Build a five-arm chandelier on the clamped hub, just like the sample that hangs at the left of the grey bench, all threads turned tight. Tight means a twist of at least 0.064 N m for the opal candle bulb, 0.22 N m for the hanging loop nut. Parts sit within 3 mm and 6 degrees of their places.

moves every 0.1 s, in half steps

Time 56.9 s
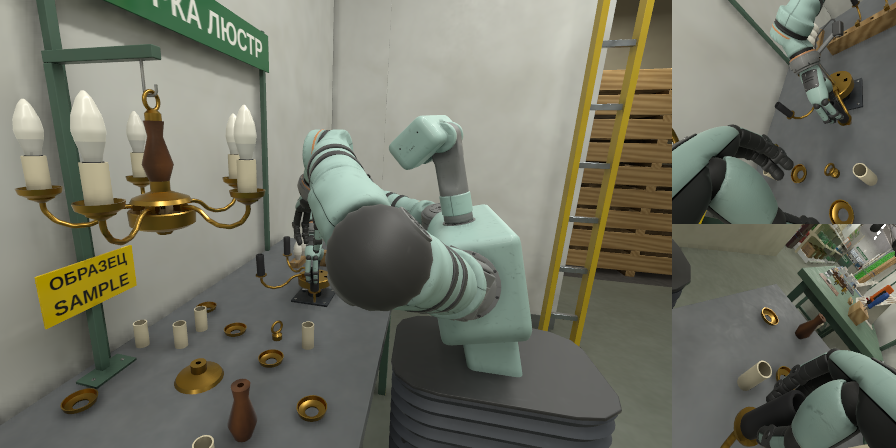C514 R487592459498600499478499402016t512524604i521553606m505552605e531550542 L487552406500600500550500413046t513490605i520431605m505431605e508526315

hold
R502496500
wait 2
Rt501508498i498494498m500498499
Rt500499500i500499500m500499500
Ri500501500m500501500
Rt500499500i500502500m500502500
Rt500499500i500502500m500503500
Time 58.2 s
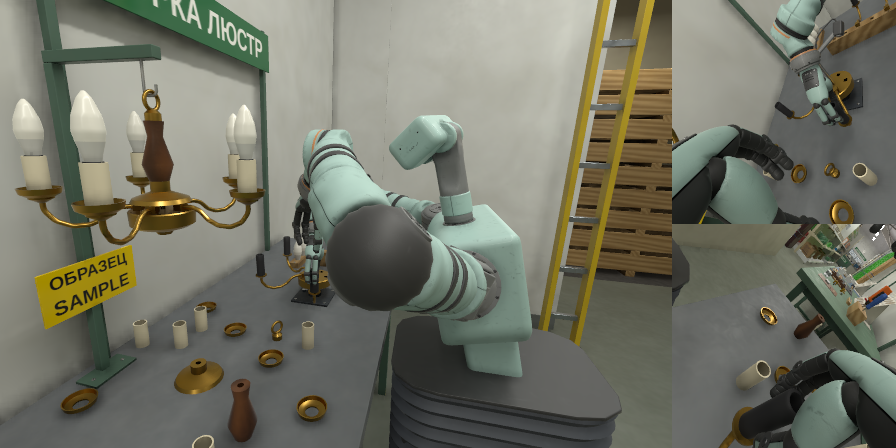C514 R487592459497600499478499402033t512516605i521563605m505561605e531550543 L487552406500600500550500413046t513490605i520431605m505431605e508526315

Ri499501500
Rm501501500
hold
Ri500499500
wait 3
R502492500
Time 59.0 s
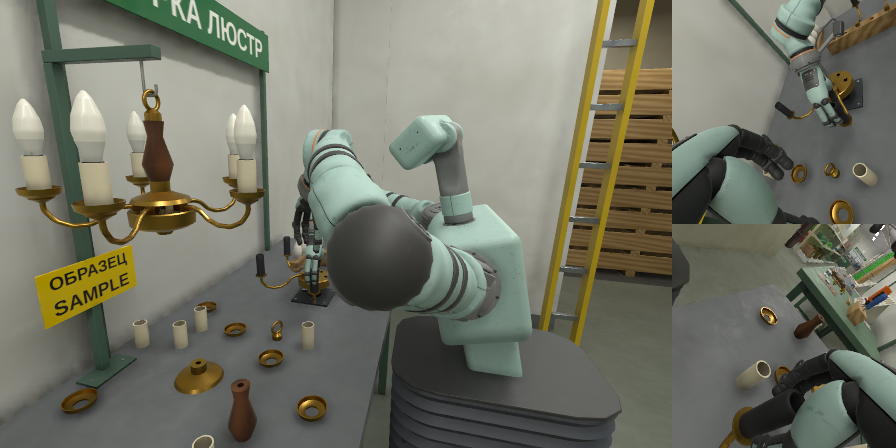C514 R487592459497600499478499402036t513515604i520564605m506564605e531550543 L487552406500600500550500413046t513490605i520431605m505431605e508526315

R504480500
R504464500t500499500i500501500m500501500
R502450500
R497448508500502500500
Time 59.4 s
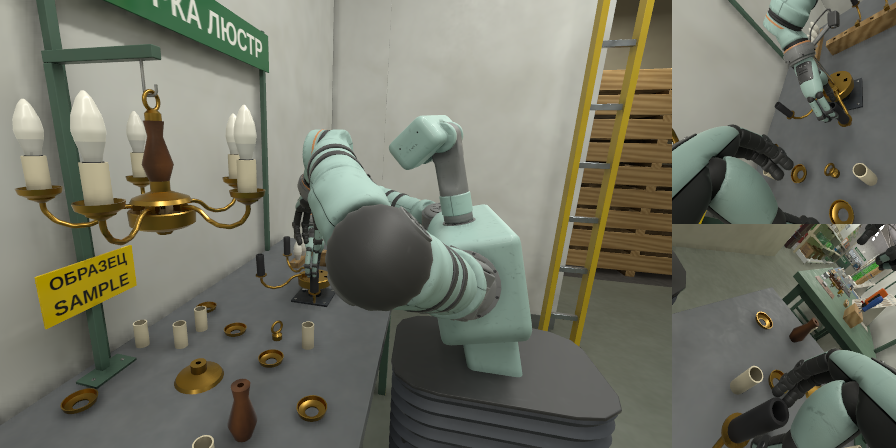C514 R487585458497600499478498402037t513515604i520564605m506564605e532546542 L487552406500600500550500413046t513490605i520431605m505431605e508526315

R486458524500504498500e510476503
R473470545500508498500e517486510
R461482566500512500500
R456494583500514500500
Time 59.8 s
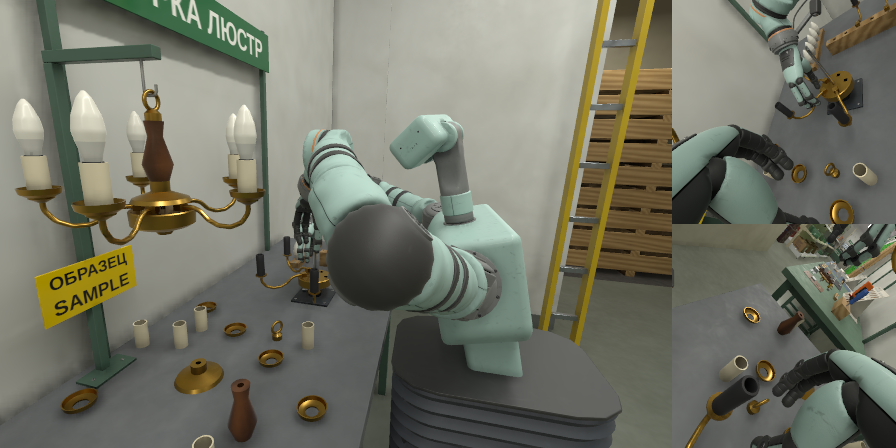C514 R481579468498600499473498404038t513514604i520565605m506565605e535543544 L487552406500600500550500413046t513490605i520431605m505431605e508526315

R459502593500514500500
R466506596502514500500
R474510597502516500500
R484512598502516500500
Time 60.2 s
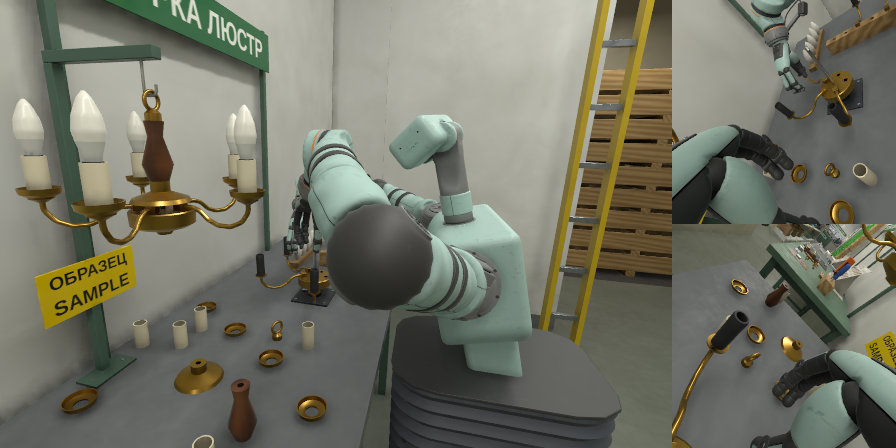C514 R472581489498600499462499408038t513514604i520565605m506565605e542546549 L487552406500600500550500413046t513490605i520431605m505431605e508526315

R494514599502514498500
R508514600502514498500
R520510598500514500500e555498522
R532504595500514500500
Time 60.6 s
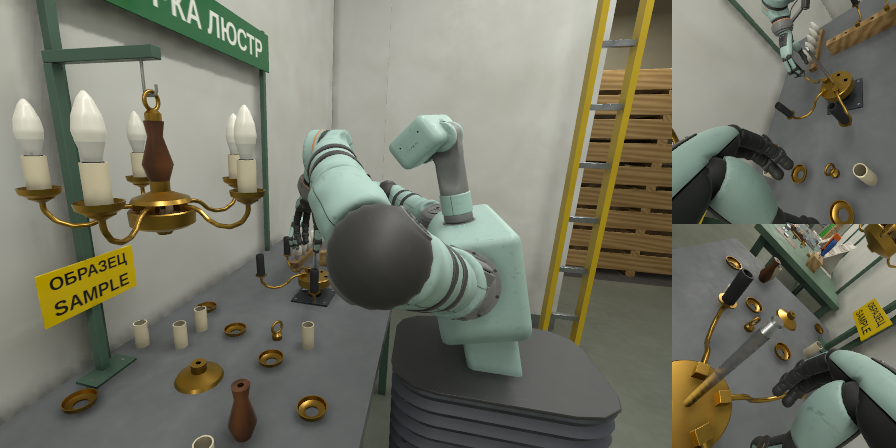C514 R473584511499600499452499412038t513514604i520565605m506565605e552547554 L487552406500600500550500413046t513490605i520431605m505431605e508526315

R542498590502514498500
R544494578502514498500
R543490562502510500500
R535488545502508500500
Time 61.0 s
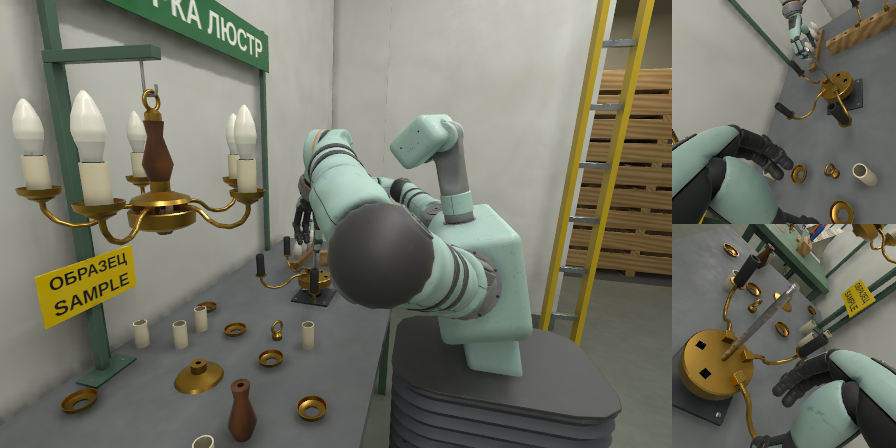C514 R482584529500600500444499417038t513514604i520565605m506565605e566545557 L487551406500600500550500413046t513490605i520431605m505431605e508526315

R523490526
R511494513500502498500
R504496504
hold
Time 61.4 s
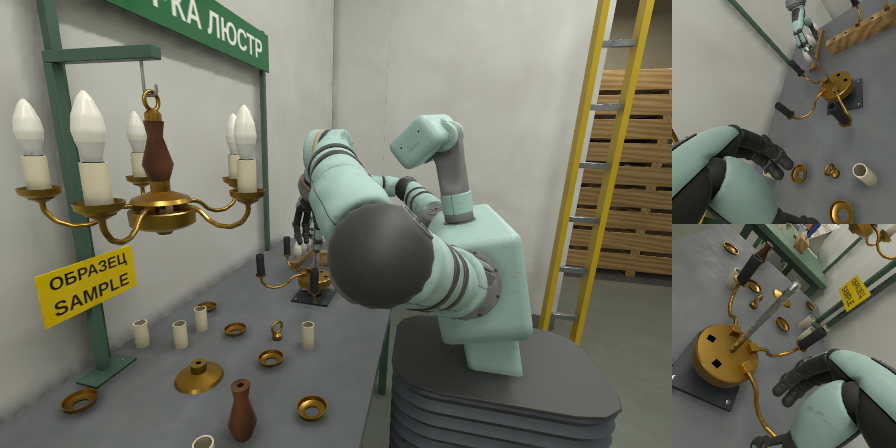C514 R485583533500600500442500419038t513514604i520565605m506565605e569544557 L487552406500600500550500413046t513490605i520431605m505431605e508526315

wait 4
R502496498
hold
hold
hold
B497494496
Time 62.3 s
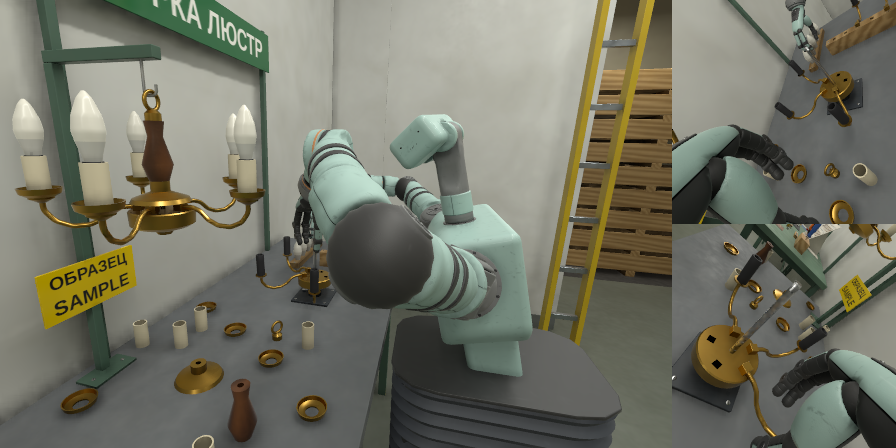C514 R485583533500600500442500419038t513514604i520565605m506565605e569544557 L487551406500600500550500413046t513490605i520431605m505431605e508526315

B492483490
B486471484
B480461478
B476453473
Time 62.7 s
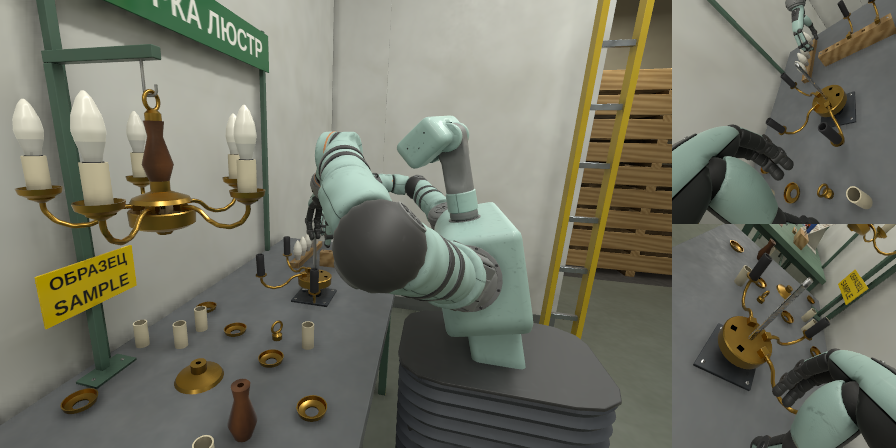C514 R499582546501600500438500421038t513514604i520565605m506565605e585543568 L494552420500600500546500411046t513490605i520431605m505431605e512526329

B473448469
B471446468
L500498496 B472446468
B474449470
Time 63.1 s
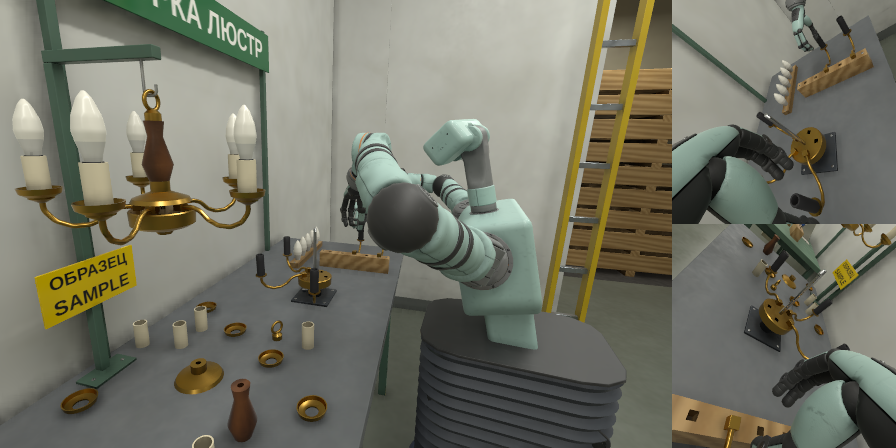C514 R530583574500600500431500428038t513514604i520565605m506565605e617544586 L514551448500600500537500407046t513490605i520431605m505431605e522526355

B477455473
B481463478
B486473484
B492485491
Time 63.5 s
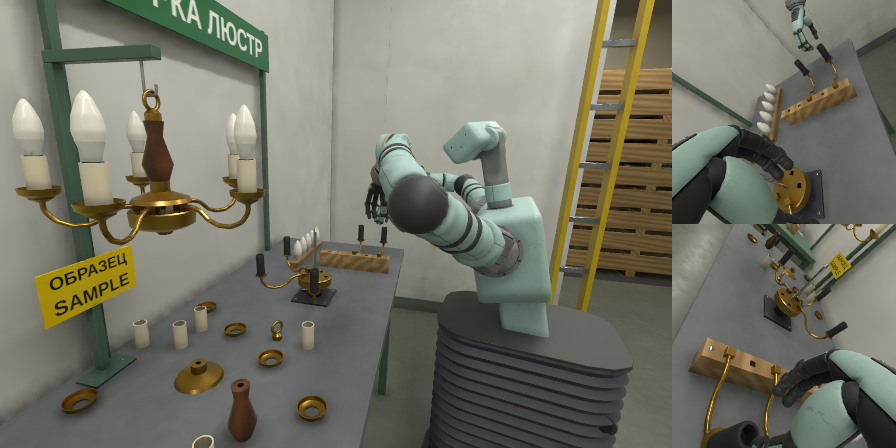C514 R554583592500600499426499433038t513514604i520565605m506565605e640544598 L529551468500600499530499405046t513490605i520431605m505431605e531526373

hold
hold
hold
hold
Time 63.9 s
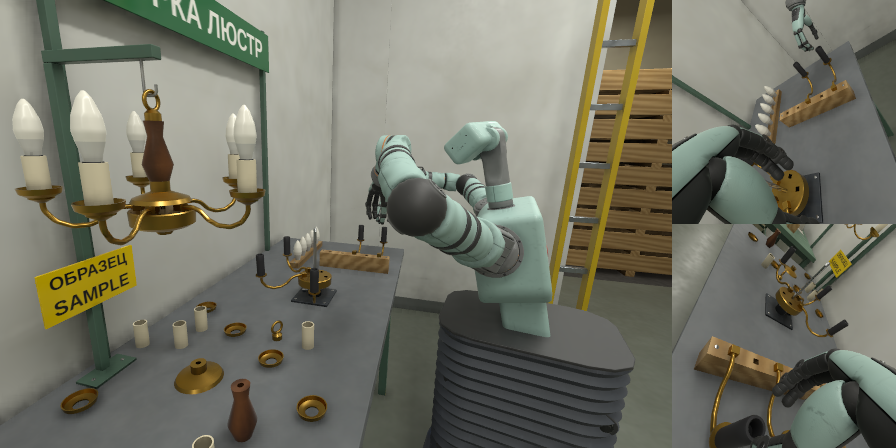C514 R554583592501600500426500433038t513514604i520565605m506565605e642544598 L528552468501600500530500405046t513490605i520431605m505431605e531526374

hold
hold
hold
hold
